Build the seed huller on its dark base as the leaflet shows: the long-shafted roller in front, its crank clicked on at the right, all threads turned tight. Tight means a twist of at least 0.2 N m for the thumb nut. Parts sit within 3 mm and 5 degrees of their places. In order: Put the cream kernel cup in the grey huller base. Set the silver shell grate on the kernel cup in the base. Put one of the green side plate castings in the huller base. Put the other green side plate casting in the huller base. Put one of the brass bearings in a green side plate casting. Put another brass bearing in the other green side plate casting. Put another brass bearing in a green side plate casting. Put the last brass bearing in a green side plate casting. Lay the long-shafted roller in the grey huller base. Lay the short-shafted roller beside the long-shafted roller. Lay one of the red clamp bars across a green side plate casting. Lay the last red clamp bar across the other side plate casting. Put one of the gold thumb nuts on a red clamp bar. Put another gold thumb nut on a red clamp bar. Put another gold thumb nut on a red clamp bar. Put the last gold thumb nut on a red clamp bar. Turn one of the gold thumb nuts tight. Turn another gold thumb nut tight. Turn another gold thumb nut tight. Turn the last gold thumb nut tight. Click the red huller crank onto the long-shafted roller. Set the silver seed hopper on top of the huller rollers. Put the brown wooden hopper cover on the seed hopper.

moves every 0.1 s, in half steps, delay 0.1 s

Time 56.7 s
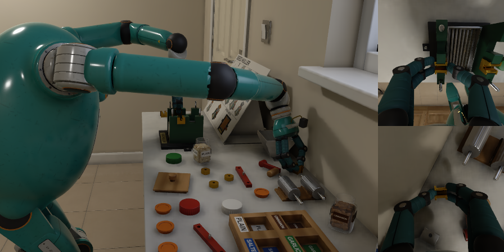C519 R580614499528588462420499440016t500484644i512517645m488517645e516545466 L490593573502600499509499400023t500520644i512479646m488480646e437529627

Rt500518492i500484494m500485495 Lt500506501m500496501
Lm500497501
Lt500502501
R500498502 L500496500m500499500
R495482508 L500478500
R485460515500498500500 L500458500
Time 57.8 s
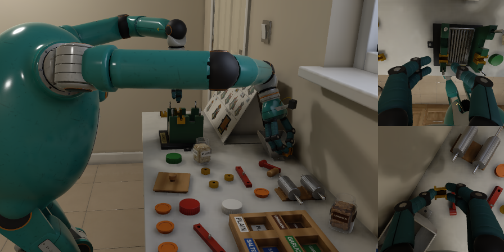C519 R567599504531589468429500430015t500483644i512516646m488516646e516535455 L489582578502600499513499401041t500530646i512471646m488472646e431524631

R399450559503464506500 L471536605500492502500
R398452567502464504500 L470544613500492502500e426514549
R400454571502464504500 L468546613500492502500e425512543
R400456573502464504500 L468546611500492502500e433514534
R402458573502462502500 L469548609502492500500
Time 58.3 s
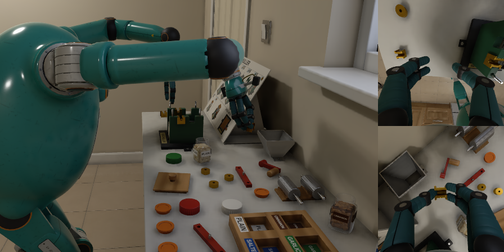C519 R540585520538591482456500410015t500484644i512516646m488516645e515528458 L480593607500600499520499402043t500531646i512470646m488470646e412528643

R402458575502462500500 L469546607502492500500
R402460575500464498500e495462563 L470542597500492502500
R402462575500462496500e488448571 L479532576
R404468573500462496500e486460571 L486522551502496500500
R417478562500466496500 L494510525502498500500
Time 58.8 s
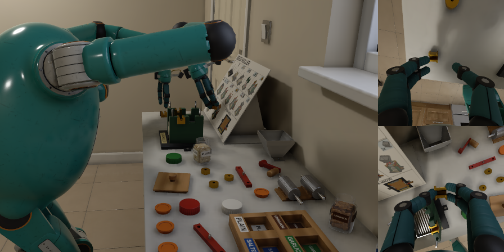C519 R513575541544590497491501400015t500484644i512516646m488516645e514519475 L473604632499600499526499403043t500531646i512470646m488470646e401532647

R436494548500472496500 L499504506
R464524527500478496500
R487550511500484496500
R500558500500492498500
R500550500
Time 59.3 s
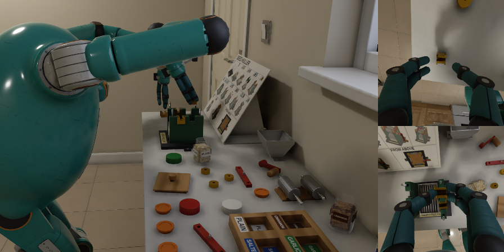C519 R502580550547588506512500401015t500484644i512516646m488516645e513522483 L472605634499600500527500404043t500531646i512470646m488470646e401532647

R500528500
R500508500
hold
hold
hold
R500504498500498500500
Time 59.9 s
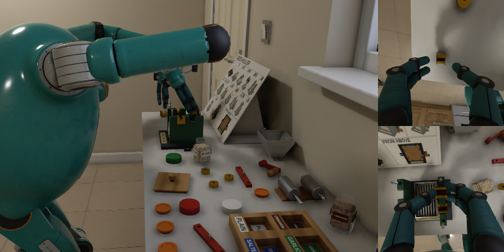C519 R502585549547588506513500401015t500484644i512516646m488516645e513525483 L473604634499600500527500404043t500531646i512470646m488470646e401532647

R500508496
R500510498
R500508500
R500508500
R500508500
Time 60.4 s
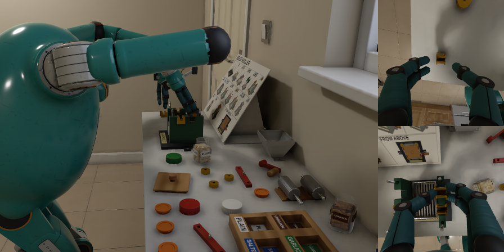C519 R502587549547588507514500401015t500484644i512516646m488516645e514526482 L473604634499600500527500404043t500531646i512470646m488470646e401532647

R498508500
R498510500
R500512500
R500510500
R500510500
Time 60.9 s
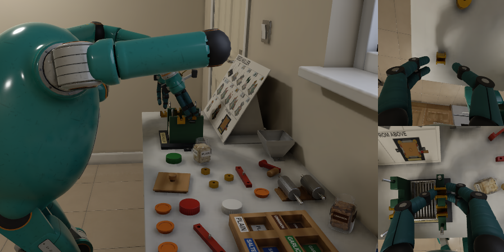C519 R502590549547588507514500401015t500484644i512516646m488516645e514528483 L473604634499600500527500404043t500531646i512470646m488470646e401532647

R500512500
R500512500
R500512500
R500510500
R500506500
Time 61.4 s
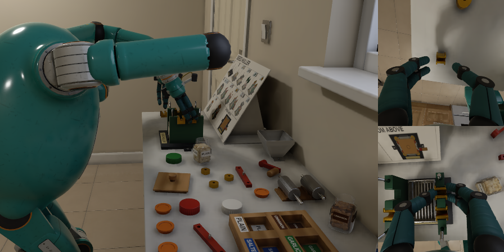C519 R502593549547588507514500401015t500484644i512516646m488516645e514530483 L473604634499600500527500404043t500531646i512470646m488470646e401532647

hold
hold
L500512500500502500500
L500524500
Rt500525487m500478490 L500534500500502500500
L502538500500502500500t500496500i500504500m500504500
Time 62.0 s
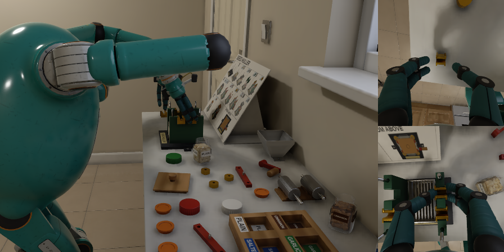C519 R502593549547588507514500401015t500484644i512516646m488516645e514530483 L472608634499600500526500403043t500531646i512470646m488470646e401534647

L502534500t500495500m500505500
Rt500519491i500483493m500483493 L500526502t500491500i500508500m500508500
Rt500507498i500494498m500494498 L500514502t500488500i500511500m500512500
Rt500499500i500501500m500501500 Lt500489500i500511500m500511500
Rt500498500i500502500m500502500 Lt500495500i500504500m500505500
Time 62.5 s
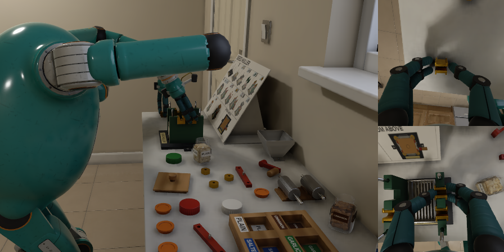C519 R502593549547588507514500401017t500483644i512517646m488517646e514530483 L473615634499600500525500403022t500520646i512480646m488480647e402537647

Rt500497500i500503500m500503500 Lm500501499
Rt500497500i500504500m500504500 Lt500487495i500508497m500509497
Rt500494500i500506500m500506500 Lt500477489i500517494m500518493
R500500500t500495501m500505501 Lt500470483i500523490m500524489
Rt500496501i500504501 Lt500472484
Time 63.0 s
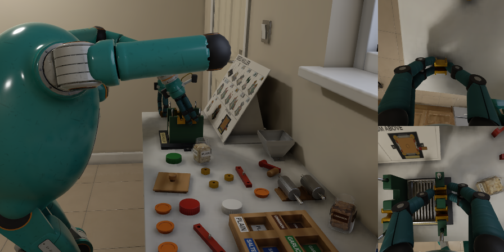C519 R502594549547588507514500401029t500477644i512523646m488523646e514530483 L473615634499600500525500403017t500516645i512482646m488483646e402537647

Rm500502501 Lt500472485i500523490m500524490
R498498500 L500496500t500472485i500524490
R492484499t500499500 L500476500t500472484m500524489
R488470495500502502500 L502456496
R498472478502508504500 L506446481500502500500
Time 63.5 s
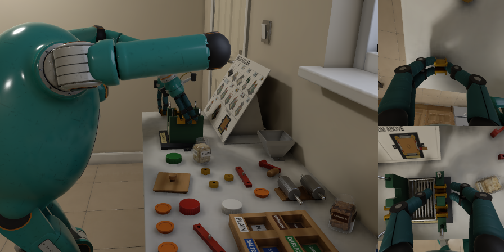C519 R500589548546588506513501401034t500474645i512526647m488525647e514528483 L473608633500600500525500403016t500516645i512482646m488483646e401535647

R518482454507516507500t500496500i500504500m500505500e509484445 L517448460e519474492
R544486426513528511500t500494500i500506500m500506500 L534448429500504500500
R560488404515536515500 L546446402500506500500
R567492392516540519500 L548446389500508500500
R571494389516544519500 L550448385500506500500
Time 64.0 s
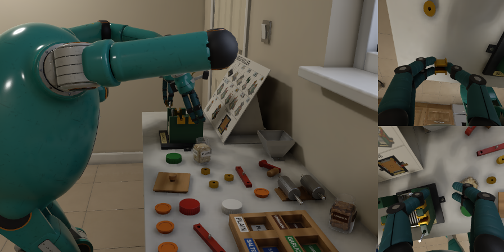C519 R511586528538592505486511402045t500468645i512531647m488531647e515526455 L482595614500600500520500402016t500515645i512482646m488483646e413530643

R571492389514544517500e466488360 L550450385500506502500
R569492392513544515500e455482377 L550452387500506500500
R571492389511546515500e448480388 L550452387500506500500
R571494389510546517500 L547458391498506500500
R573494391510546517500 L540470410498506500500
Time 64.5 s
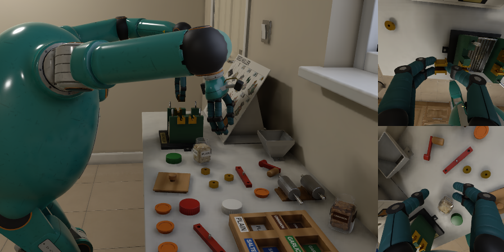C519 R530584498525597503444517419046t500468645i512531647m488531647e503522423 L496582583500600500515500401016t500515645i512482646m488483646e435524627

R571502391508546517500 L528496435500504500500
R575500395507548515500 L517516466
R575506397505550516500 L505530492
R578518403504552518500 L500524502
R577528417502552518500
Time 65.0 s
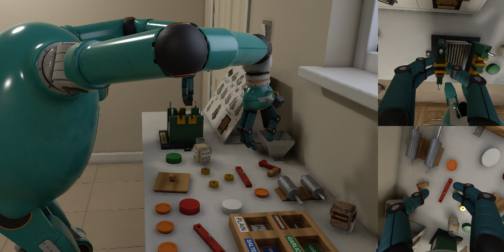C519 R550586470509600502412509454046t500468645i512531647m488531647e496522413 L499586574500600500513500401016t500515645i512482646m488483646e442526621

R570548448499546514500 L500500500
R559562481499538510500e538526543
R544560498499530508500e534528541
R533544505498520504500e527528534 Lt500472485i500525489m500525489
R516526503498510502500e514516519
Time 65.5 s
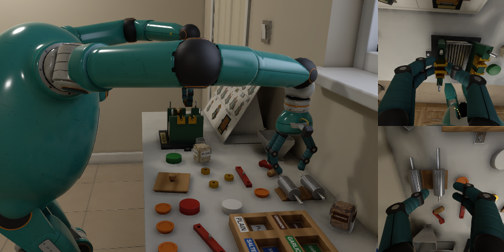C519 R565600463498600500401498485046t500468645i512531647m488531647e504530422 L499586574500600500513500401015t500515645i512482646m488483646e442527621

hold
hold
hold
hold
hold
L500502500500502500500
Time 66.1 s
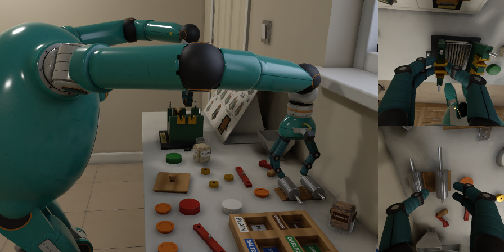C519 R565601464498600500401499487046t500468645i512531647m488531647e505530423 L499586574500600500513500401015t500516645i512482646m488483646e442527621

L500508500498504502500
L500510500498504502500
L500510500
L500508500
L500508500
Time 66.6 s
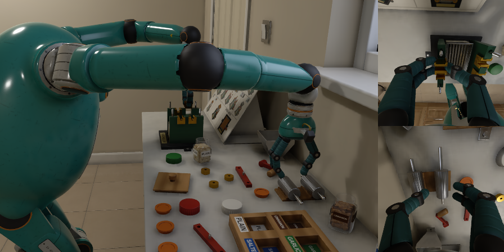C519 R565601464499600500401499486046t500468645i512531647m488531647e505530423 L499588574499600500511500401015t500516645i512482646m488483646e442528621

L500508500
L500510500
L500500500
hold
hold
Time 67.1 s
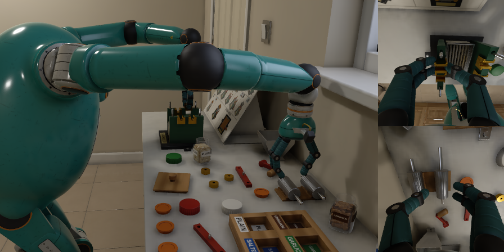C519 R566601464498600500401499486046t500468645i512531647m488531647e505530423 L500589574499600500511500401015t500516645i512482646m488483646e442529621

hold
hold
hold
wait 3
L500502500t500473486
L500506500
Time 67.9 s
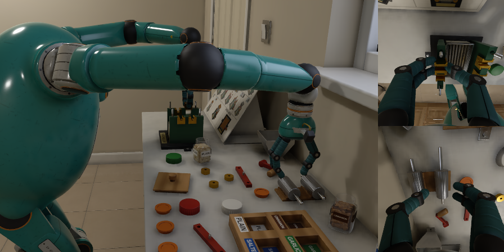C519 R565601464499600500401499486046t500468645i512531647m488531647e505530423 L500589574499600499511500401015t500516645i512482646m488483646e442529621

L500510500
L500512500
L500512500
L500512500
L500510500
